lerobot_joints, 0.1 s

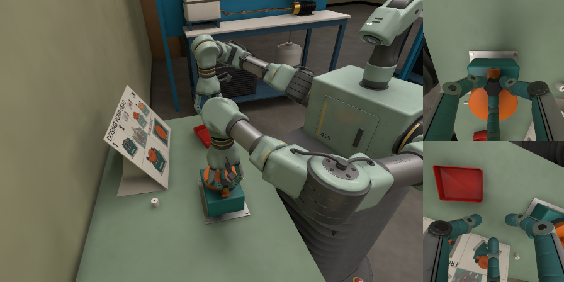R joints 125 79 -98 123 -122 137 112, 329 -400 211, 0 1 -100, 46 89 1, 43, tips 0 -30 146, 25 15 147, -25 15 147. L joints 100 -2 -87 85 -118 114 62, 446 -103 149, 0 0 -100, 98 22 0, 22, tips 0 19 146, 16 -9 146, -17 -10 146. Torso joints 296. Base. Camera 679 316 669, -35 -72 -60, -88 48 -7
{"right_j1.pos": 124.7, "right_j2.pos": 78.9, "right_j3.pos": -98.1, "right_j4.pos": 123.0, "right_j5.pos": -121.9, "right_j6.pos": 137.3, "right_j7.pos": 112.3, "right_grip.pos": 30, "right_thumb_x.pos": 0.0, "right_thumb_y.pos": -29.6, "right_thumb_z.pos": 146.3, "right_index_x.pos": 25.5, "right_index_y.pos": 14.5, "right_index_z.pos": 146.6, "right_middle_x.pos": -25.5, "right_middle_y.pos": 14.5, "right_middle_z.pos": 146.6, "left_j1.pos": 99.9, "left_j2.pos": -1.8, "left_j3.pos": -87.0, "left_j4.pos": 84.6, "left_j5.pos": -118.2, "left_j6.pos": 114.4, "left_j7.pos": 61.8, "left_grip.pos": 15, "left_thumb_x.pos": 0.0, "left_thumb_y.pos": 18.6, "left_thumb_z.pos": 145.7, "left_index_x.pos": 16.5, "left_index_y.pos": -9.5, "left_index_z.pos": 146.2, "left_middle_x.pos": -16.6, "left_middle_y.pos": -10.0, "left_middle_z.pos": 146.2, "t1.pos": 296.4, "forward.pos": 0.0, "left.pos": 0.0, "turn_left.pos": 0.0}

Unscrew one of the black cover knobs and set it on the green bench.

{"right_j1.pos": 124.6, "right_j2.pos": 78.9, "right_j3.pos": -98.1, "right_j4.pos": 122.9, "right_j5.pos": -121.9, "right_j6.pos": 137.3, "right_j7.pos": 112.3, "right_grip.pos": 30, "right_thumb_x.pos": 0.0, "right_thumb_y.pos": -29.7, "right_thumb_z.pos": 146.3, "right_index_x.pos": 25.8, "right_index_y.pos": 14.6, "right_index_z.pos": 146.7, "right_middle_x.pos": -25.9, "right_middle_y.pos": 14.6, "right_middle_z.pos": 146.7, "left_j1.pos": 97.5, "left_j2.pos": -2.2, "left_j3.pos": -83.6, "left_j4.pos": 84.5, "left_j5.pos": -124.0, "left_j6.pos": 119.5, "left_j7.pos": 99.5, "left_grip.pos": 5, "left_thumb_x.pos": 0.0, "left_thumb_y.pos": 7.9, "left_thumb_z.pos": 140.8, "left_index_x.pos": 0.6, "left_index_y.pos": -0.1, "left_index_z.pos": 137.3, "left_middle_x.pos": -2.6, "left_middle_y.pos": -0.1, "left_middle_z.pos": 138.2, "t1.pos": 296.5, "forward.pos": 0.0, "left.pos": 0.2, "turn_left.pos": 0.0}
